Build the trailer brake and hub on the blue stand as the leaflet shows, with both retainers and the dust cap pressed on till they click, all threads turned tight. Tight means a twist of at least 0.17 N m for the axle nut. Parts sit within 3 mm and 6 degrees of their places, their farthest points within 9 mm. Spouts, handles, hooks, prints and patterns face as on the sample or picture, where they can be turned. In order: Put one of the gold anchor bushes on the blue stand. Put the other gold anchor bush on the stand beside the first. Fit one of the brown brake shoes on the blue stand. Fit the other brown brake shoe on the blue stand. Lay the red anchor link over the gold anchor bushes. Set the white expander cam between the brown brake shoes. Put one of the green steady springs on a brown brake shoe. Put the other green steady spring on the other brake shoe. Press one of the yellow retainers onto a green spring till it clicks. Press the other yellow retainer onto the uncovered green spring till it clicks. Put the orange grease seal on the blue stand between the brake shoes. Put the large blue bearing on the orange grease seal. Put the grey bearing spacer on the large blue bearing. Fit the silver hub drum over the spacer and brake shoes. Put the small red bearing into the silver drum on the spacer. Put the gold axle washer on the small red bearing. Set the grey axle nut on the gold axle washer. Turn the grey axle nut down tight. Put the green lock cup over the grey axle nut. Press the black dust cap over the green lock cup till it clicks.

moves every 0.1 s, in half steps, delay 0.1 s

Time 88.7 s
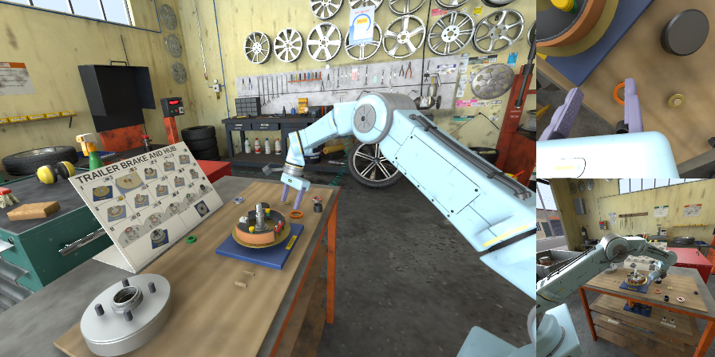C521 R507593438465592481448497585058e559520378

R521538533487508517500
R511532520491506511500
R502518508
R503506501498500501500
hold
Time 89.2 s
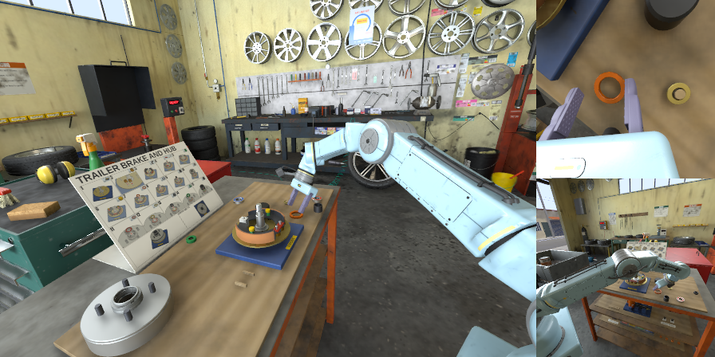C521 R512601446452584475454500589058e566533386

hold
R499514498
R501528496
R501530496
R501520497
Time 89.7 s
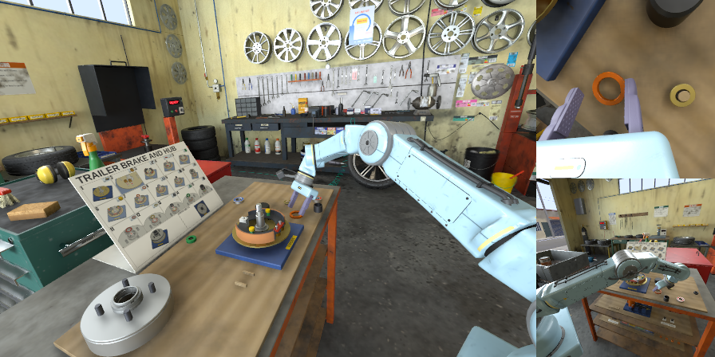C521 R513604445452584475454501589058e566535386

R502510499
hold
R500500500
R500500500500500500477
hold
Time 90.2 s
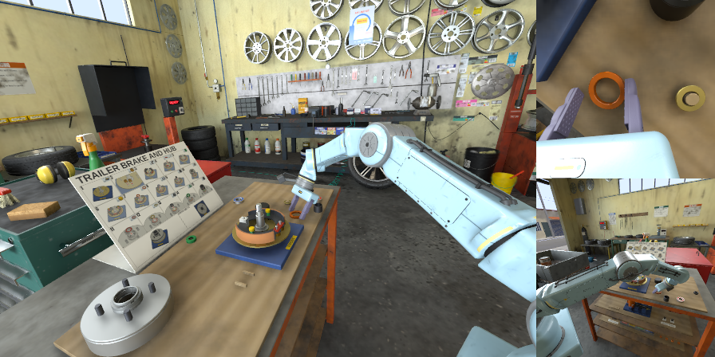C521 R513607445452584475454500589058e566536387

R500500500
hold
hold
hold
hold
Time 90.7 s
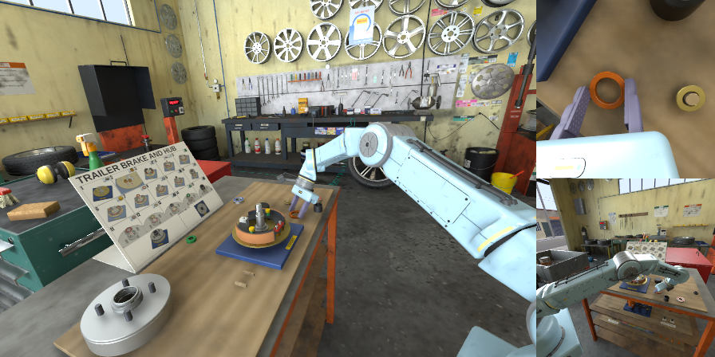C521 R513607445452584475454500589047e566536387

hold
R500484500
R497466499
R496446493502492499500
R489432485501484497500
R475426468501476497500
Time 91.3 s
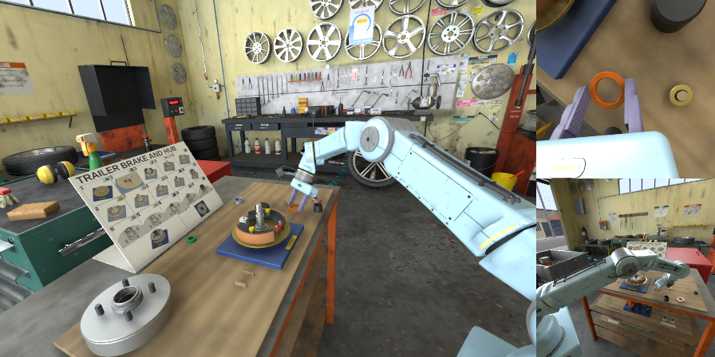C521 R512598444453584473450500587047e565532385

R462436454501472497500
R452444442501470497500
R451456440499472498500
R448462439500470500500
R446462438500470500500
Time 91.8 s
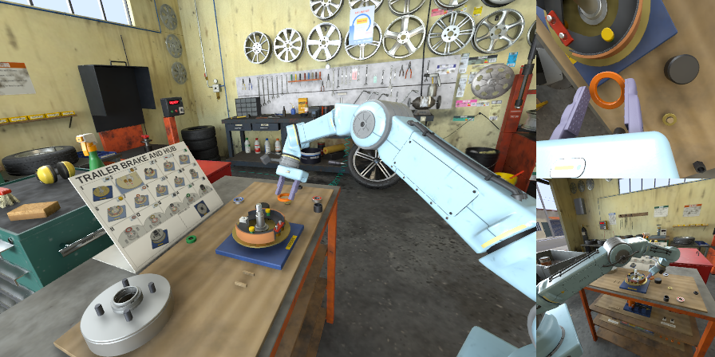C521 R501582430463585463429500571047e558522379

R448460437498470501500
R445460436496470501500
R445466436496472501500
R448472439499476503500e474490483
R459490452499482503500
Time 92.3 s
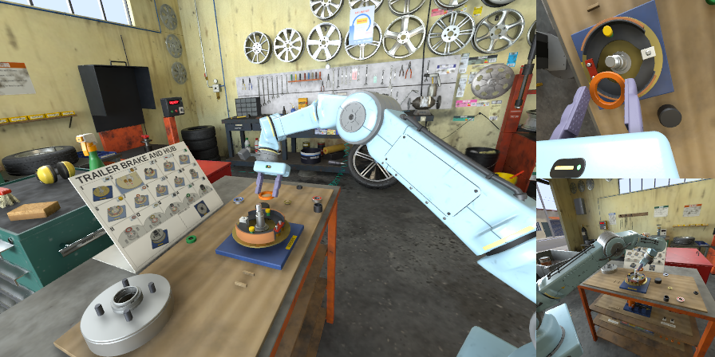C521 R486572412474585453413500549047e549518372

R476508470498488501500
R489512487498494501500
R496504495
R500500500
hold
hold
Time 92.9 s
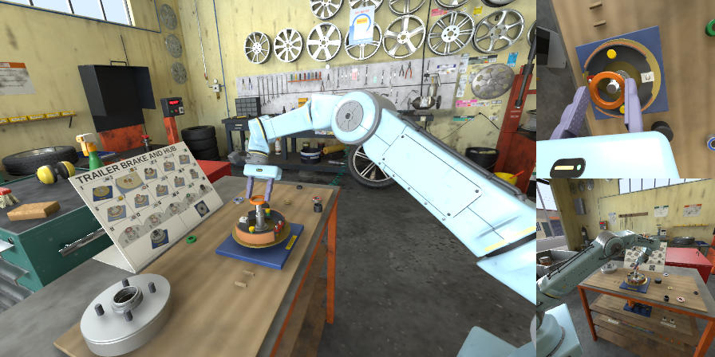C521 R482573407477584451409500542047e546517370

R500504500
R500510500
R500512500
R500510500
R500510500
R500512500
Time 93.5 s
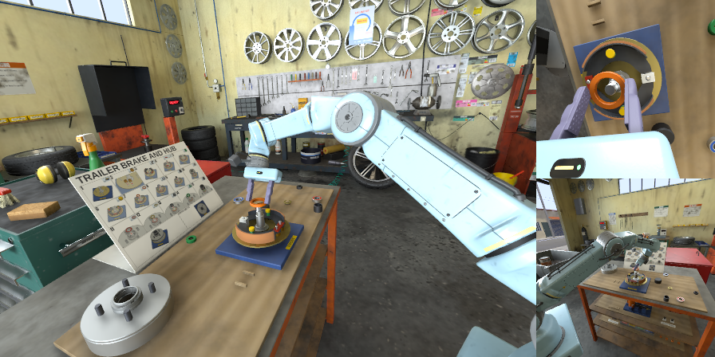C521 R482575407477584451409500542047e546518371

R500524500
R500534500
R501540502
R500540500
R500540500
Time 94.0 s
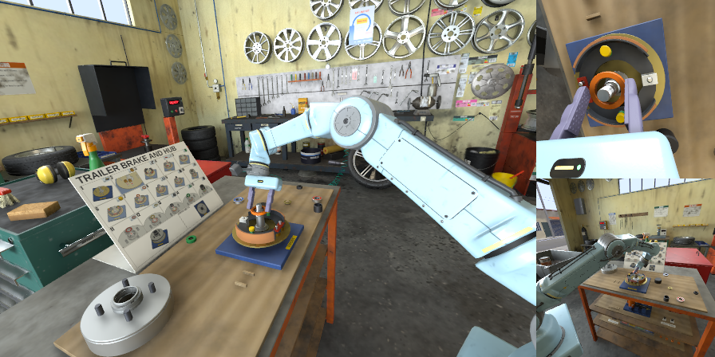C521 R482583407477584451409500542047e545520372

R500540500
R500538500
R500530500
R500524500
R500518500
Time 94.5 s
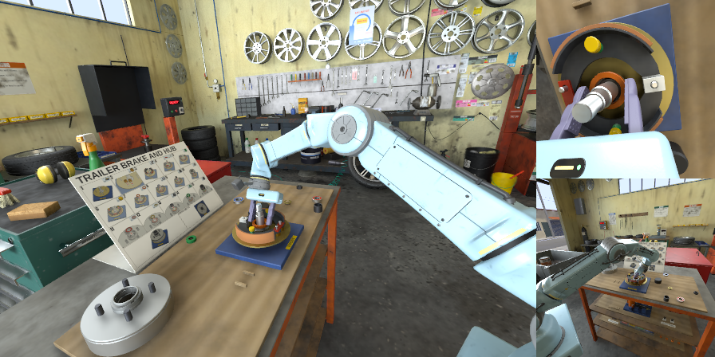C521 R481593407477584451409500542047e545524374

R500514500
hold
hold
R500504500
R500502500500500500510
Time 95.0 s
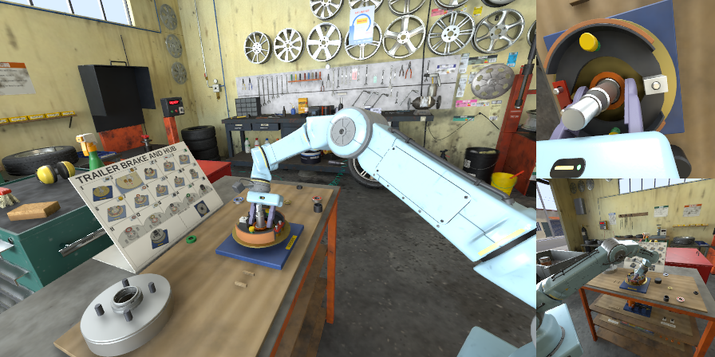C521 R482594407477584450409500542047e545525374

R500500500500500500506
R500500500
hold
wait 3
R498496501
R498482501
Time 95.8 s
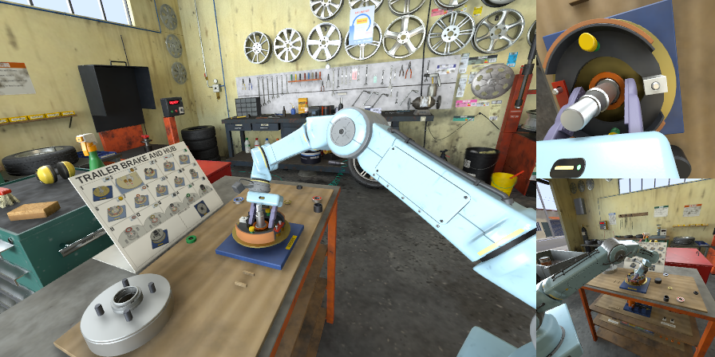C521 R481594407477584450409500542054e545525374

R498468501
R500452500
R500438500
R500428500
R498424507501502497503
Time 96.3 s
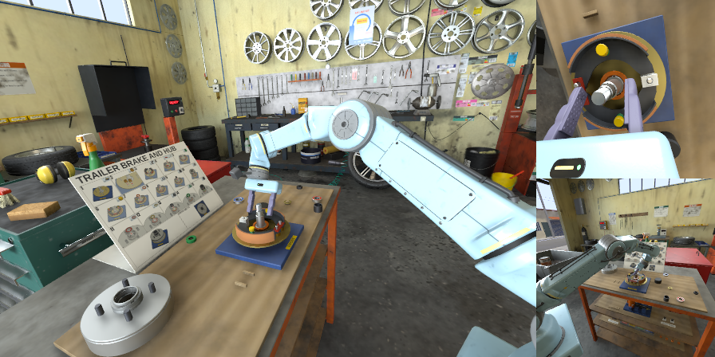C521 R481582407477584450409500542054e545521372

R492442534510524492503
R487466563517546486503
R484496579519556487500
R481518584522560489500
R484526579519562494500
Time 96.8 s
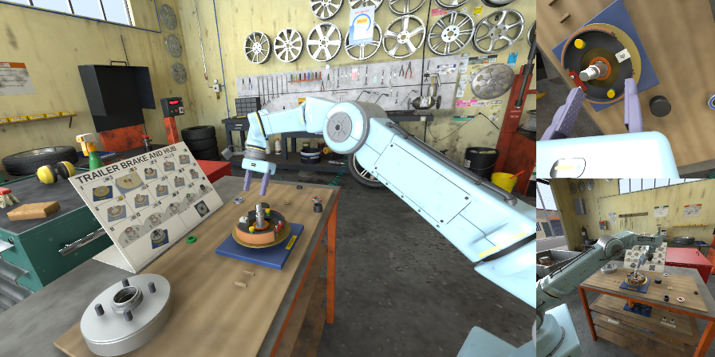C521 R478573421471591470429501570057e542521370

R485526576518564498500
R487526576518564503500
R486524574517562507500
R486524572516562511500
R486522572515562514500
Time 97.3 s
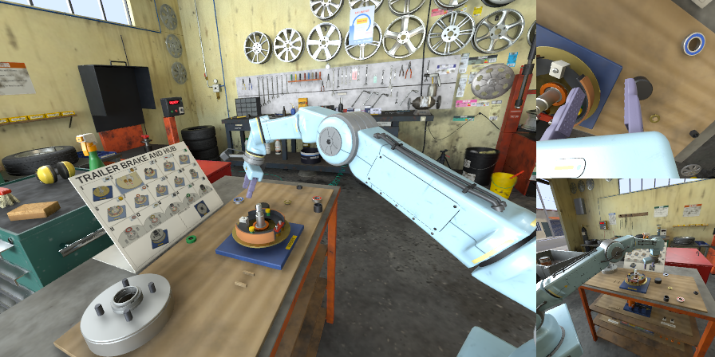C521 R474579441463593505481487597057e538526371

R486520574514562518500
R486522574514560525500
R486522572514558529500
R486522574512556532500
R484526575511554534500
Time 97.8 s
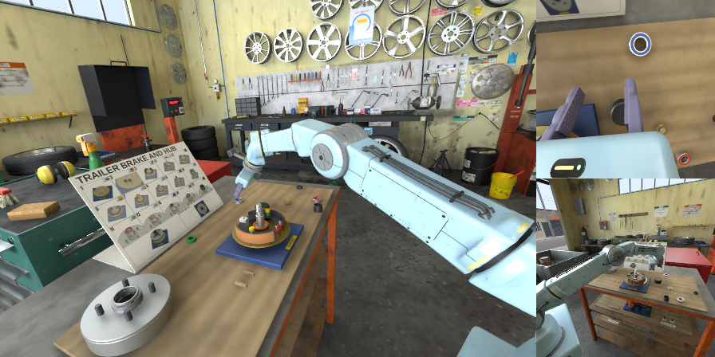C521 R470585461457582538539479589057e535533372

R487532576511552539500
R490542566512546542500
R493554557512542542500
R493552538509532535500
R494542521506520523500
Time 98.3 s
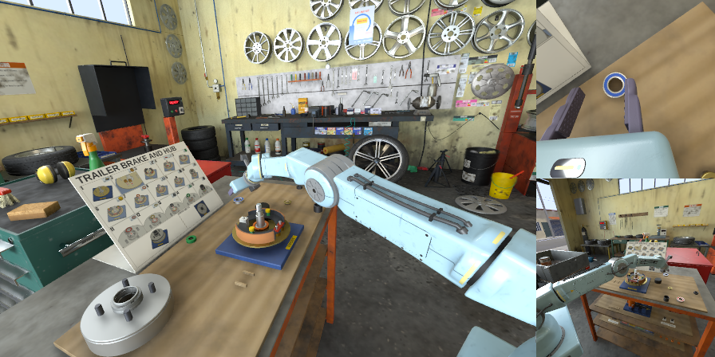C521 R467595478454561564579494562057e532550376

R499524509502510512500
R499510504501504504500
hold
hold
hold
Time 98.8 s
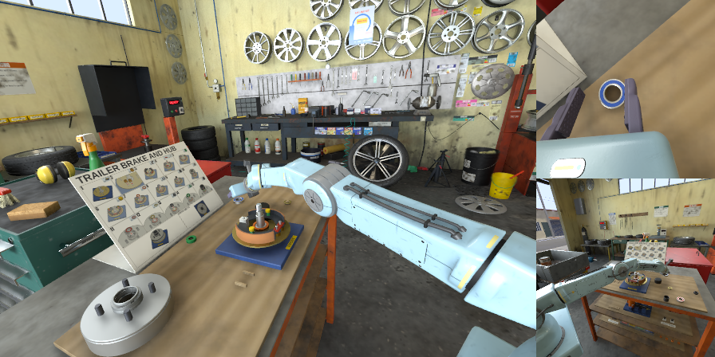C521 R466600480454556569583500556057e531556376

hold
R499516498
R501532497
R499536498
R498524501
R497512499
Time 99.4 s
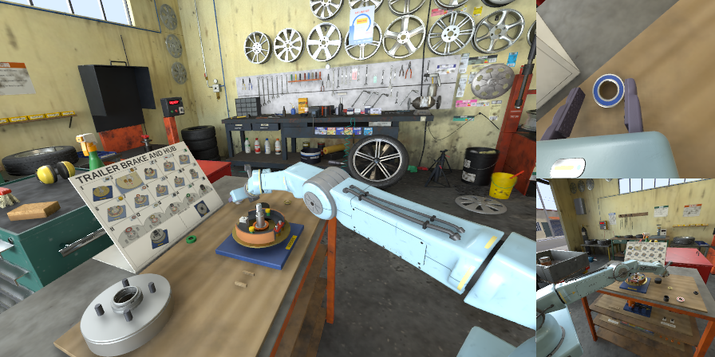C521 R466605480454556569583500556057e531559376

hold
hold
R500500500500500500476
hold
hold
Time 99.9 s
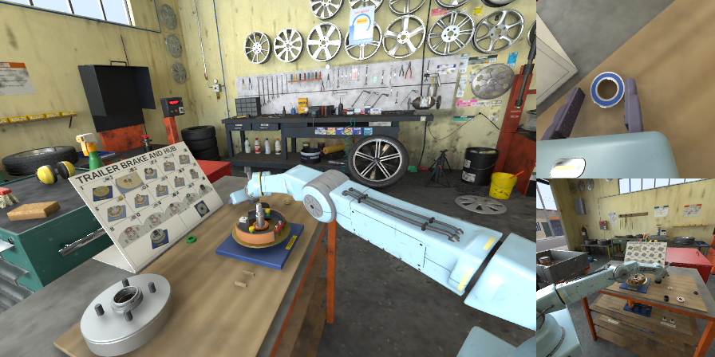C521 R466606480454556569583500556055e531560376

hold
hold
hold
hold
hold
R500484500
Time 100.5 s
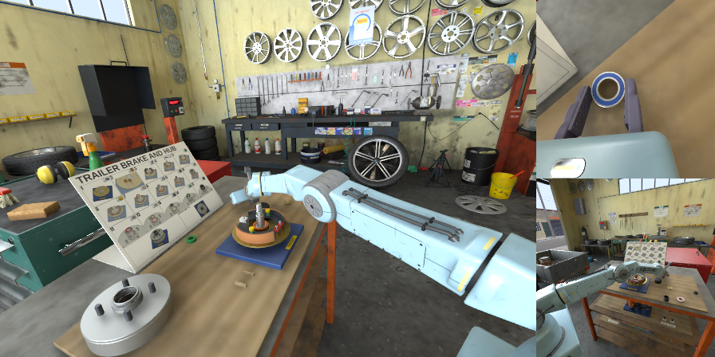C521 R466606480454556569583500556044e531560376

R502470499
R508464485500498500500
R513468468498496501500
R514468460498494501500
R517468450499492498500
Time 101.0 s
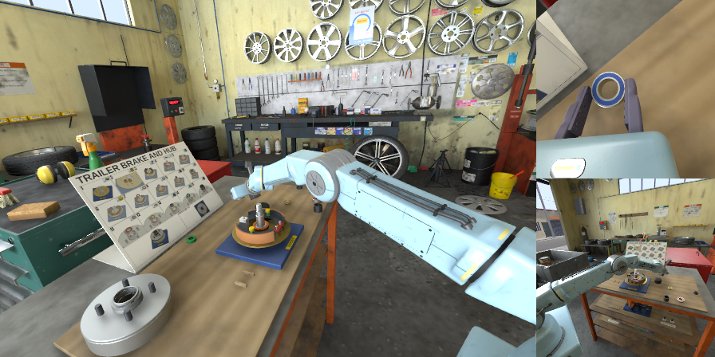C521 R468599475452556568582500557044e532547375

R522470438499490498500
R524464427498490501500
R527462422497488499500
R529460415497486499500
R532458410498484501500
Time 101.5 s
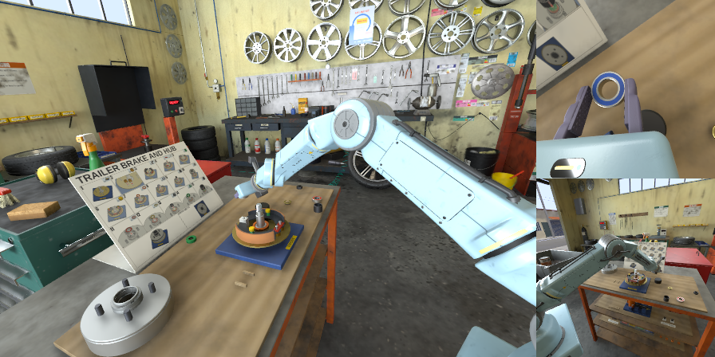C521 R474589456446557562576499565044e546520372

R532458410498482501500
R532458412498484501500
R532458412500484500500
R532458410500484500500e563444467
R530460412499486503500e558448464
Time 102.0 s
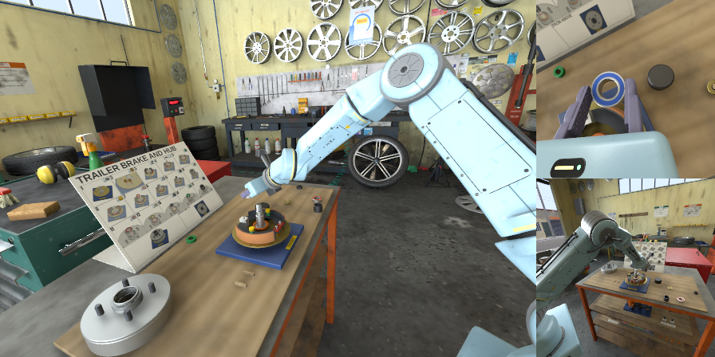C521 R483577431437557553564500577044e567501367

R531464414499488503500e556454465
R529478427500490500500
R520498445500492500500
R511512469
R506512487
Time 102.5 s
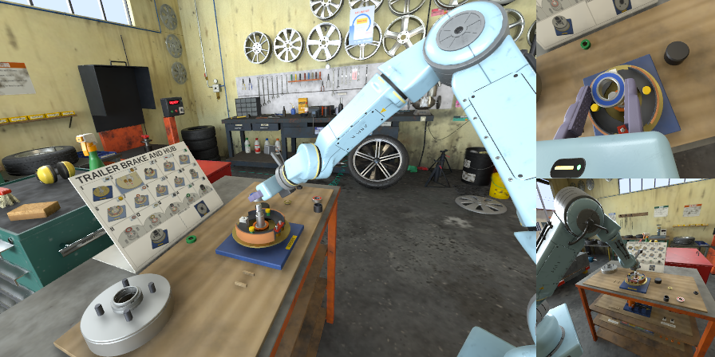C521 R490571411432556547556500583044e580490358

hold
R501500502
hold
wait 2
R501500502
hold
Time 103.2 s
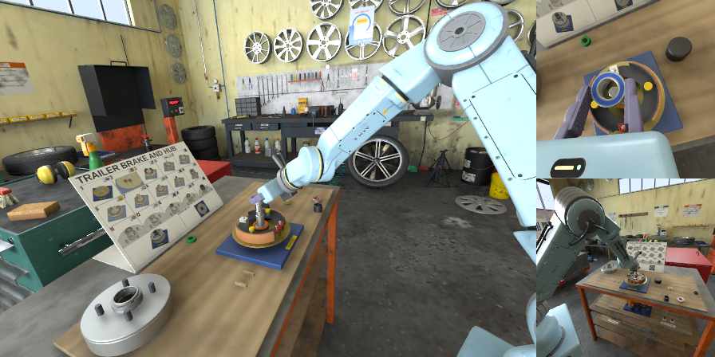C521 R490572410432556547557500583044e581490359

hold
R502506499
R502510499
R502510499
R500508500
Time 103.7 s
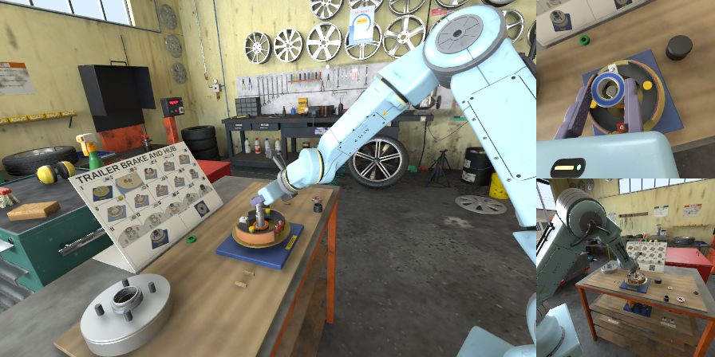C521 R490574411432556547557500582044e581491360

R500510500
R500514500
R500524500
R500534500
R500540500501498502500
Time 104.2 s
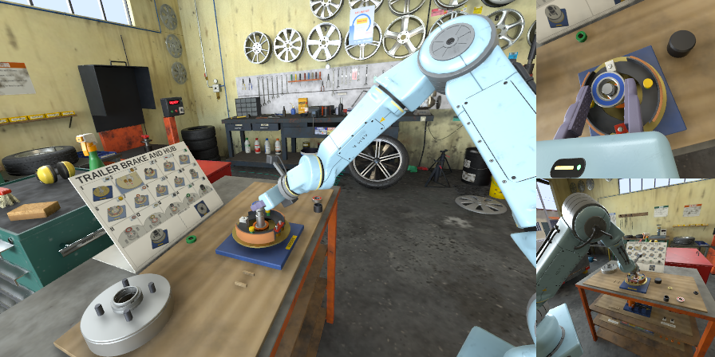C521 R490579411432556547557500582044e580494362

R500540500
R500540500500500500500
R500540500
R503536501
R503526501
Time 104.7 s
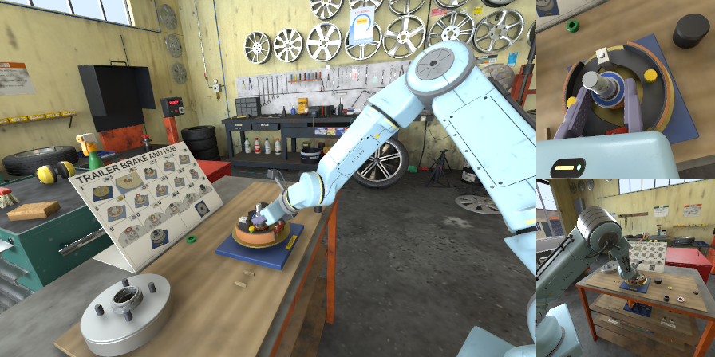C521 R490589410431555546556501583044e580501370

R502520499
R500516500
hold
hold
hold
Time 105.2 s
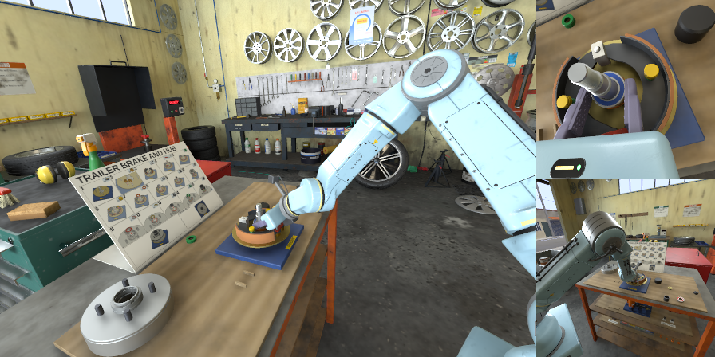C521 R490592410431555547556500583044e580504372

R503508501
hold
R503510501
hold
R501510502
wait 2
R503506501
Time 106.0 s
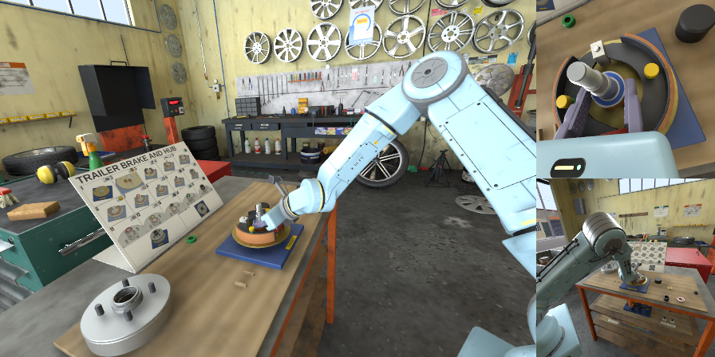C521 R490592410430555547556501583044e580505372

R503502501499500498510
R501502502499500498507
hold
hold
hold
hold
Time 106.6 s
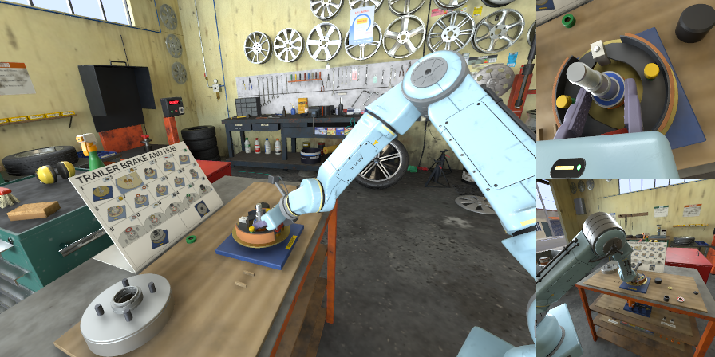C521 R490592411431555546556501583046e580505372

hold
hold
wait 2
R502498499
R503496501
R501484502
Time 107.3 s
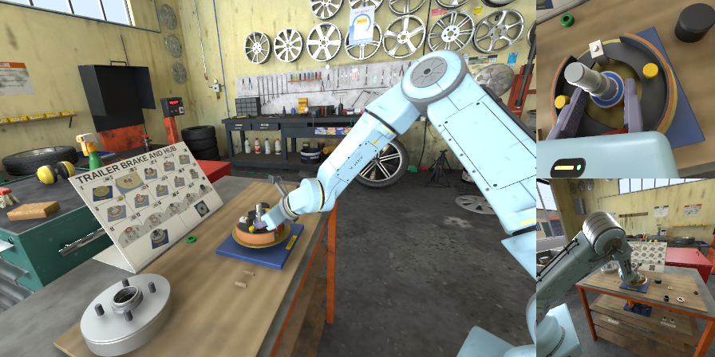C521 R490592411431556546556501583051e580504372

R501472502
R500456500
R500444500
R500434500
R504434505501500496490
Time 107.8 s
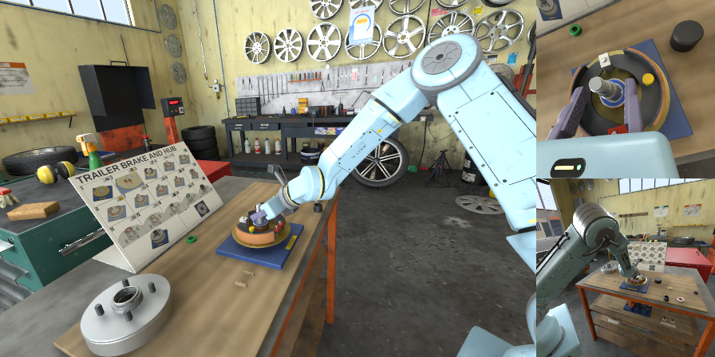C521 R490583411431556546556501583051e581498367

R524452522502492480500
R545478540501482466500
R560510556500476456500
R565534559499474452500
R567546558498470448500e483524525
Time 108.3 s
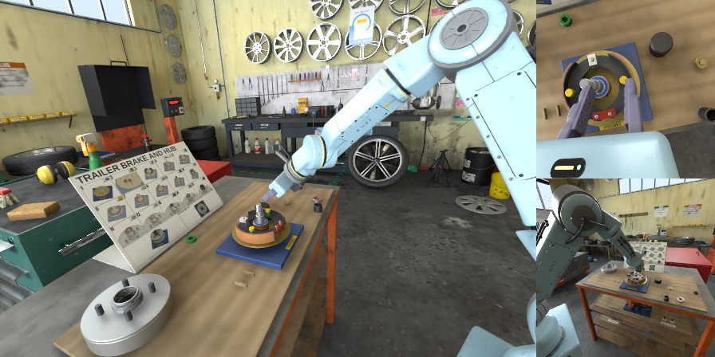C521 R499574419440569540545488589041e581489357

R567548558496466449500e485536537
R567548558492462450500e483544544
R564546555488460451500e482552548
R567546556486460452500e482564554
R567546558484462457500
